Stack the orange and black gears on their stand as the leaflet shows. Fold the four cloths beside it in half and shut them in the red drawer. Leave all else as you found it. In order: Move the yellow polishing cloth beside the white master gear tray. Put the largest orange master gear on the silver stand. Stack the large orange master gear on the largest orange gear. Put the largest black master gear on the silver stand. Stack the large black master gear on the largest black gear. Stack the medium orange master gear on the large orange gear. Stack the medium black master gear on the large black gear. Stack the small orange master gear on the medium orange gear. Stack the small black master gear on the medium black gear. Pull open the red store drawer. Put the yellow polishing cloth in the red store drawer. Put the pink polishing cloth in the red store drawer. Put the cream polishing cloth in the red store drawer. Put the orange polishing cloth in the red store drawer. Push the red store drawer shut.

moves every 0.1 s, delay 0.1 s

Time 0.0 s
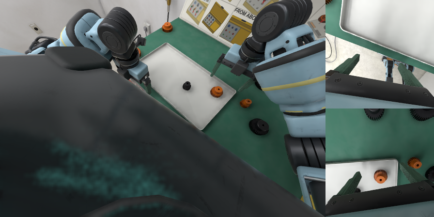C567 R563592319500600500580500440110e586565251 L475596318500600500580500440110e403570329 E538567

hold
E491490
E468465
E438432
E409401
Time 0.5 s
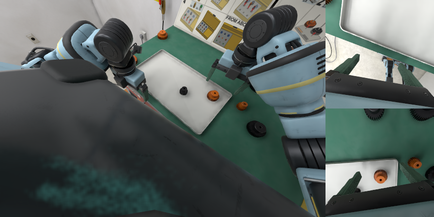C563 R558593321500600500584500445110e585566255 L469597315500600500584500446110e397571320 E534563

E393383
E393383
E410402
E441435
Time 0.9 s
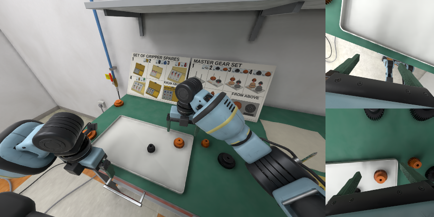C535 R516602331500600500599500485110e568575283 L438606288500600500599500486110e371580263 E509535

hold
hold
hold
hold
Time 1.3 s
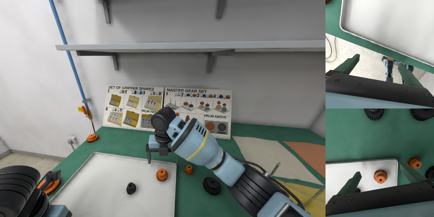C526 R500605332500600500600500500110e560579291 L430610277500600500600500501110e367584242 E500526

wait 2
E499501
E486506
E459516
E425530
E395542
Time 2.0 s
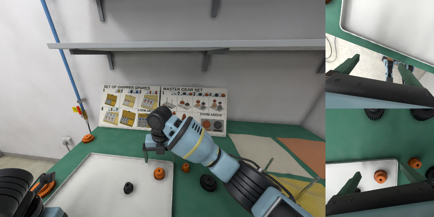C527 R494605331500600500600500506110e556578295 L428609273500600500600500507110e367584235 E497527

E379548
E381548
E400540
E435526
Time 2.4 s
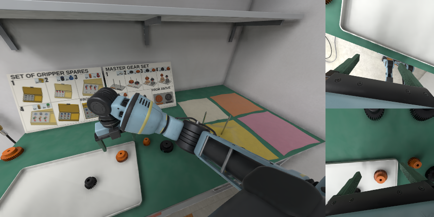C538 R448601319500600500586500551110e520574314 L415605237500600500586500551110e378579175 E470538

hold
hold
hold
hold
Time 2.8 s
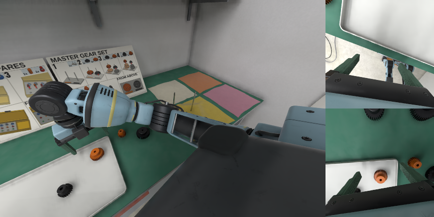C543 R429599306500600500573500568110e500572317 L415603218500600500573500569110e393578150 E457543

hold
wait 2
R500497500 L500497500
R500491500e500492498 L500491500e500490499
R500483500e500484497 L500484501e500482498
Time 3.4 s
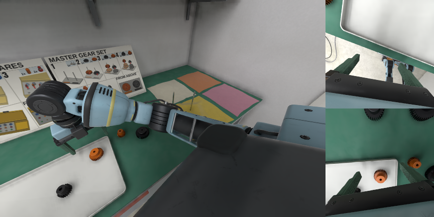C543 R429598306500600500573500569110e500572317 L415602218500600500572500569110e393578150 E457543

R499477500501500501500e500478496 L499479501501500501500e501477498
R500474500e500477496 L499474500e500476500
R500471500e499475496 L500472500e500475501
R500475501e500476495 L500476500e501476500
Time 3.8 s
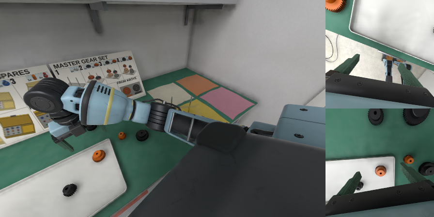C543 R427597308499600501573500569110e498573317 L413601220499600501572500569110e391578152 E457543

R500478501e501478494 L500479500e502476498
R500478500e501478493 L500479500e502476498
R500477499e501477493 L500478500e503476498
R500478500e502477492 L500478500e503476497
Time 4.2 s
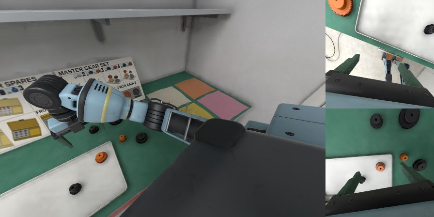C543 R424597311499600501573500569110e495573318 L410602223499600501572500569110e389578154 E457543

R500479500501500501500e502477491 L500479500501500501500e504476497
R500478500e503476491 L500479500e505476497
R500479500e502475489 L500479500e505476497
R500479500e502474487 L500479500e505475497
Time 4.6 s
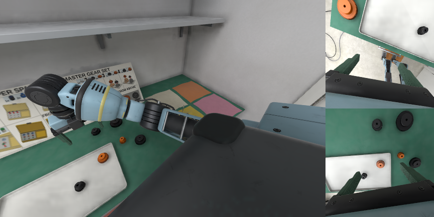C543 R420598315498600502573500569110e492574318 L406603227498600502572500569110e386578157 E457543

R500482499499500499500e502474485 L501481500500500499500e506476497
R500487499e503476484 L501485500499500499500e508478496
R501496500499500499500e504481483 L500493499e509483495
R501502500e502493488 L500499499499500499500
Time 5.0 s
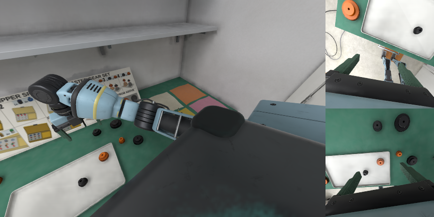C543 R414602321499600500573500569110e487574319 L400607234499600501572500569110e383579162 E457543

R501505500 L501503499
hold
hold
R499496500500500500500
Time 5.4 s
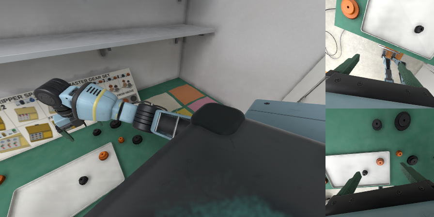C543 R413605323500600500573500569110e487574317 L399610235500600500572500569110e384579163 E457543

E497500
E481496
E452489
E419481
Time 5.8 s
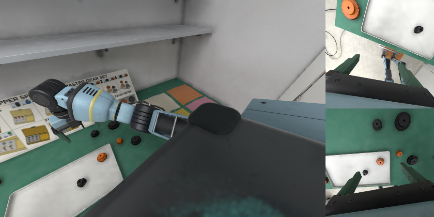C543 R410605319500600499570500572110e483574316 L399610231500600500570500572110e386579158 E455543

E395475
E389474
E402477
E432484
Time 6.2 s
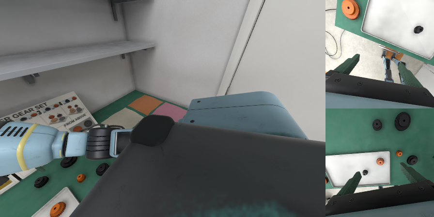C537 R381607273500600500534500594110e449576300 L407612188500600500534500594110e426581117 E431537

hold
hold
hold
hold
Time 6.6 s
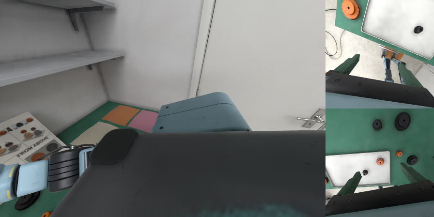C535 R375608251500600500517500598110e437577290 L416613172500600500517500599110e446582105 E421534

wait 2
R501500501500498500500 L500499502500501500500
R503500502500496500495e500500507 L499500504500503500495e495497502
R505500503500493500500e500499513 L499500507500506500500e493495503
R507500504500489500491e500498516 L499500510500508500496e491496505
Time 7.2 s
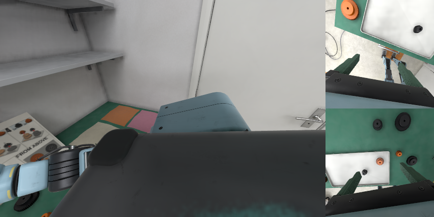C534 R376608251500600500514500599109e437577291 L416612173500600500519500598105e446582105 E420534

R509501505500486500500e501498519 L500500513500509500500e489496508
R510501506500485500496e501497520 L499500515500511500495e487494509
R510501507500484500500e501496520 L499500516500512500500e486492509
R510501507500484500495e501495520 L499500516500512500495e486492509
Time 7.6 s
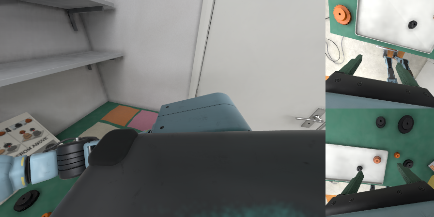C535 R379609253500600500495500600096e437576299 L416612178500600500532500595096e441580108 E420534

R510502506500484500500e502494520 L499500515500512500500e487492509
R511501506500484500495e502493519 L499500515500511500496e487491509
R511501506500484499500e502492518 L499499515501511500500e487490509
R510501507500484499496e502491518 L499500515501512499495e488491510
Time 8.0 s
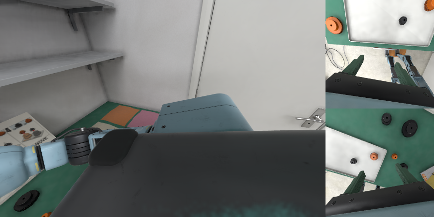C535 R384609256499600500472500596086e438574307 L415612185500600500548500588087e435576112 E420534

R510501506500484500500e502490518 L499500515500512500500e488495512
R510501506500484500495e503489517 L499500516500512500495e489499514
R511501506500483500500e504494514 L499500516500512500500e489496513
R510500507500483500495e504498512 L499500515500511500495e489492512
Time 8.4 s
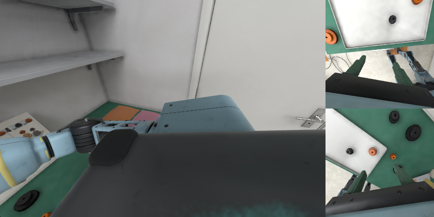C535 R388610258500600500449500586077e439570315 L415612192500600500563500578077e430574117 E420534

R510502506500484499500 L499500515500511500500e490494512
R510502506500484499496 L499500515500512500496
R511501506500484500500 L498500516501512500500
R511502507500484500495 L498500516501512500495
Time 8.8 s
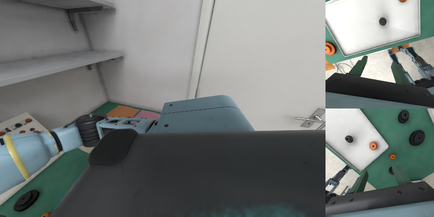C535 R392610261500600500430500571068e440569320 L414613198500600500576500566068e426572123 E420534

R510501507500484500500 L499500515500512500500
R510501506500484500495 L499500515500511500495
R510502506500484500500 L499500516500511500500
R511502506500484500496 L499500516500512500496
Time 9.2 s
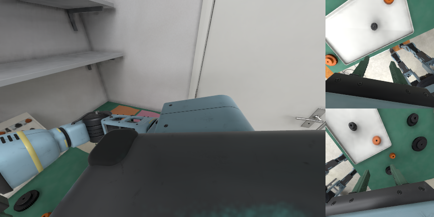C535 R397611264500600500415499552058e443570325 L414613205500600500586500551058e422573129 E420534

R511501507500484500500 L499500515500512500500
R510501506500484499495 L498500515500511500495
R510501506500484499500 L498500516500512500500
R510501506500484500495 L499500516500512501495
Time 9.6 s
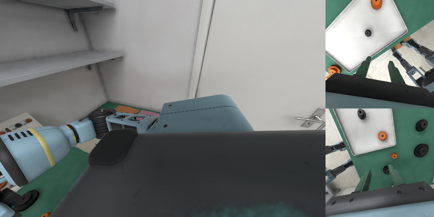C535 R401612267500600500405500530049e445570329 L413613212501600500593500536049e419573136 E420534

R510501507500484500500 L499500515500512501500
R510501506501484500497 L499500515500511500497
R509502505501486500500 L499500514501510500500
R507501505500488500500 L499500511501509500500
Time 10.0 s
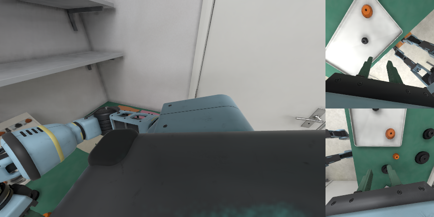C535 R406612269500600500400500506041e447571333 L412613218500600499598500518041e417573142 E420534

R506501503500491500500 L499500508500506500500
R504500502500495500500 L500500506500504500500
R502500501500498500500
hold
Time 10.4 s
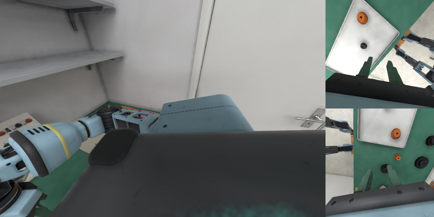C535 R408613271499600500400499493041e449571335 L412613222500600500600500509041e416573146 E420534

hold
B500499499
B500497498
B499493495
B498488492
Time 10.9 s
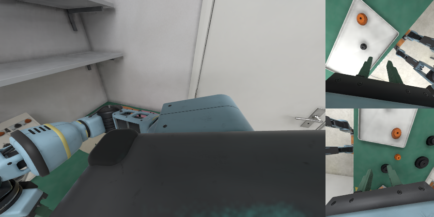C534 R408613271499600500400499492041e449571336 L412613222500600500600500508041e416573146 E420534

B498484489
B498481486
B497478484
B496475482
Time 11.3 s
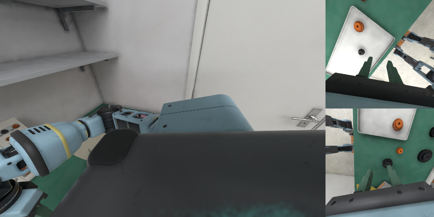C535 R408612271499600500400499492041e449571335 L412613222500600500600500508041e416573146 E420534

B496472480
B496469478
B496466476
B495465475
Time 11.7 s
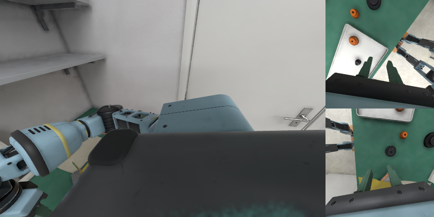C534 R408612271499600500400499492041e449571336 L412613222500600500600500508041e416573146 E420534

B495464473
B495463473
B495461472
B494461472
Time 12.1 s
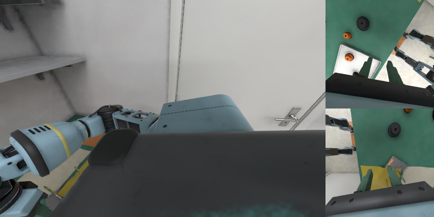C534 R408612271499600500400499492041e449571336 L412613222500600500600500508041e416573146 E420534

B494461472
B494461473
B495462473
B495464473
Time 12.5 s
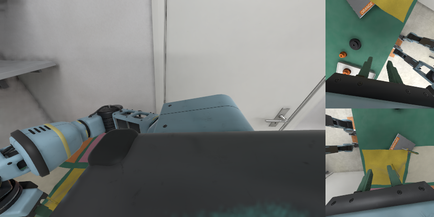C535 R408612271499600500400499492041e449571335 L412613222500600500600500508041e416573146 E420534

B495466475
B495467477
B496469478
B497472480
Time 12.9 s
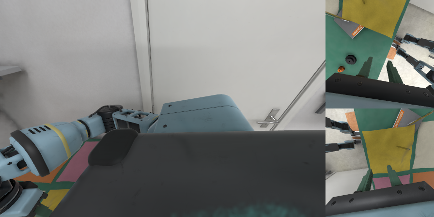C535 R408613271499600500400499492041e449571335 L412613222500600500600500508041e416572146 E420534

B497476482
B497479484
B497482487
B498485490
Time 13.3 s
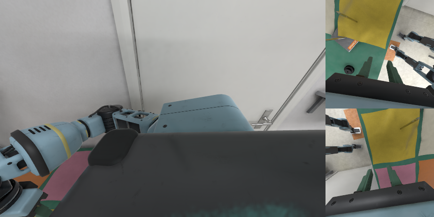C535 R408613271499600500400499492041e449571335 L412613222500600500600500508041e416572146 E420534

B499489492
B500493495
hold
hold
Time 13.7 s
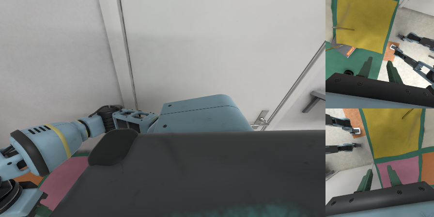C535 R408613271499600500400499492041e449571335 L412613222500600500600500508041e416572145 E420534

hold
hold
hold
E501500
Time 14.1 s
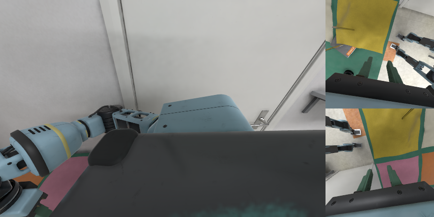C534 R408613271499600500400499492041e449571336 L412613222500600500600500508041e416573146 E420534

E513502
E536506
E568512
E599518
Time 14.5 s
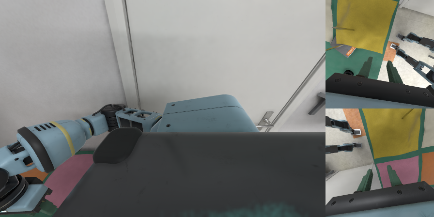C535 R411612276499600500400499497041e454570338 L412613227500600500600500503041e412572150 E423535

E626523
E645526
E655528
E655528
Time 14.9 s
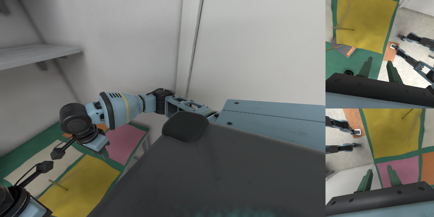C540 R443610313500600501410499544041e510569347 L421611269500600500590500457041e386571201 E451540

E645526
E625522
E598517
E564511
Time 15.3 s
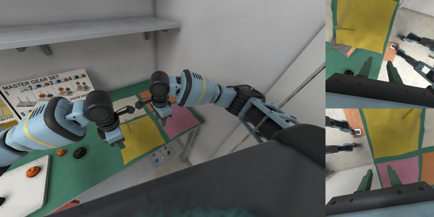C547 R503608332500600501454499589041e579566320 L460608309500600500547500412041e391568276 E487546

hold
hold
hold
hold
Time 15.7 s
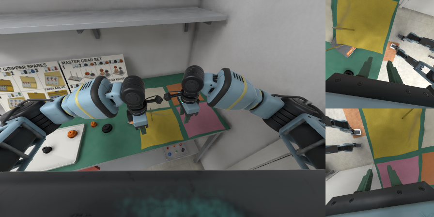C549 R525607329500600501474499597041e596566301 L478608317500600500526500404041e404567299 E500549

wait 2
R500501500 L500501500
R500504500 L500504500
R499510500 L499510500
R499518500 L498518501
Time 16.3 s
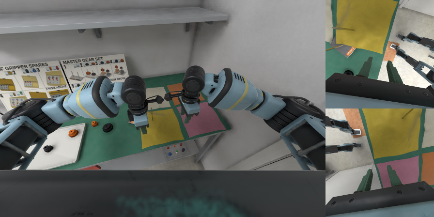C549 R526608329500600501475499597041e597566301 L479608317500600500526500403041e404568299 E500549

R498525500 L498525501
R498531500 L498531501
R497536500 L498535501
R497538500 L497538501
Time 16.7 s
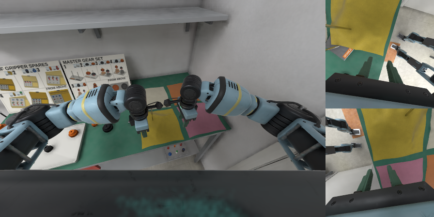C549 R525618329500600500475500597041e596571299 L478618317500600500526500403041e403573297 E500549

R497538501 L497538501
R498538501 L497537501
R498537500500499501500 L497537502
R498533500 L497533502
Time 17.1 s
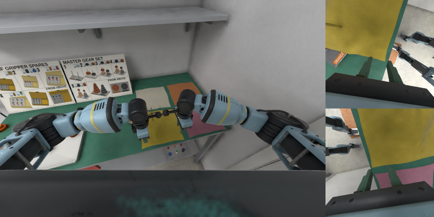C549 R524635329500600500475500597041e594578297 L477635318500600500526500403041e403580294 E500549

R498528500500500500500 L498528501
R498521500 L499520500
R499514500 L499513500
L500506500
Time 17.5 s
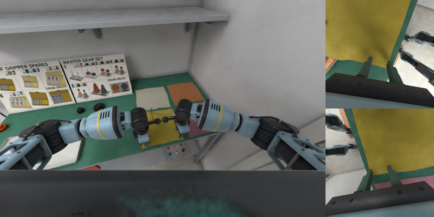C549 R523647329500600500474500597041e592584295 L476647318500600500526500403041e403585291 E500549

L500502500
hold
R500500500
hold
R500502500 L500501500
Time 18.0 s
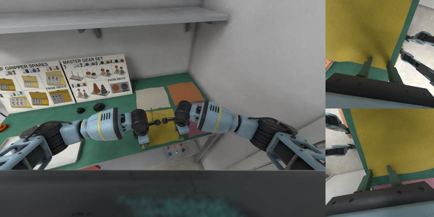C549 R523649329500600500474500597041e592584295 L476649318500600500526500403041e403586291 E500549

R500503500 L500503500
R500503500 L500503500
R500503500 L500503500500500500497
R500504500
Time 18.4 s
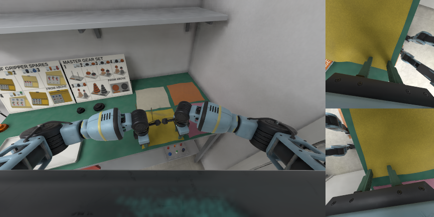C549 R523650330500600500474500597041e592585295 L476649319500600500526500403041e403586291 E500549

R500504500
R500503500500500500497
R500504500
hold
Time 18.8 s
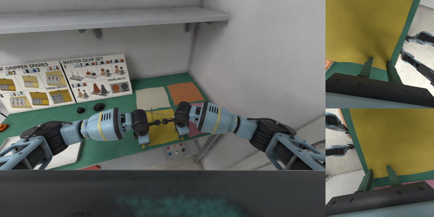C549 R523650330500600500474500597038e591585295 L476649319500600501526501403038e403586291 E500549

hold
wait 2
R500504500500500500495 L500503500499500500495
R500503500
L499502500
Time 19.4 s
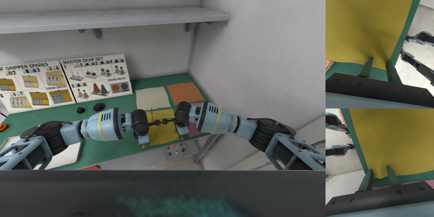C549 R523650329500600500474500597033e591585295 L476649319500600500526500403033e403586291 E500549

hold
R500502501
hold
hold
R501503500 L500503500
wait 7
R501504500
hold
R501503500
hold
hold
hold
L499502500
R501504500
L500503500
R501503500
hold
hold
R501504500
hold
hold
R501503500
hold
hold
R501504500
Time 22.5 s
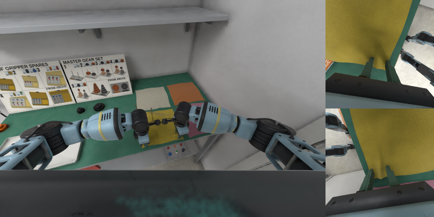C549 R523650330500600500474500597033e591585295 L476649319500600500526500403033e404586291 E500549

hold
R501503500
hold
hold
R501504500
hold
hold
R501503500
hold
hold
R501504500
hold
R501503500
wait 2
R501504500
R501504500500500500493 L500502500500500500493
hold
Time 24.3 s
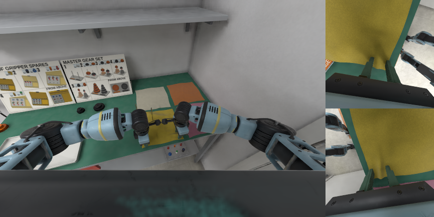C549 R523650330500600500474500597033e591585295 L476649319500600500526500403033e404586291 E500549

R501503500 L500503500
hold
R501503500500500500493 L499503499499500500493
R501504500
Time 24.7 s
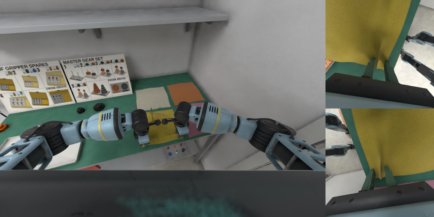C549 R523650329500600500474500597026e591585295 L476649319500600501526501403026e404586291 E500549

hold
hold
R501503500500500500493 L499504499500500500494
hold
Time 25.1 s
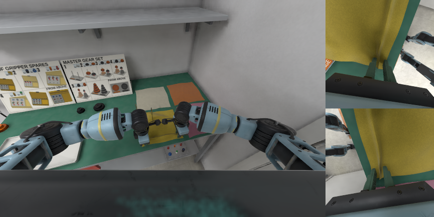C549 R523650329500600500474500596013e591585295 L476649319500600500526500403014e403586291 E500549

L499503499
R501504501
R501504501500500500496 L500503499499500500495
hold
R501503500500500499497 L500504499499500500497
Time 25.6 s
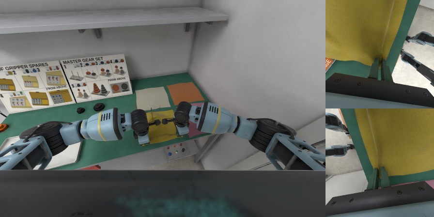C549 R523650330499600500474500596008e591585295 L476649319500600501526501403008e403586291 E500549

hold
L499503499
R501504499
hold
R501503499
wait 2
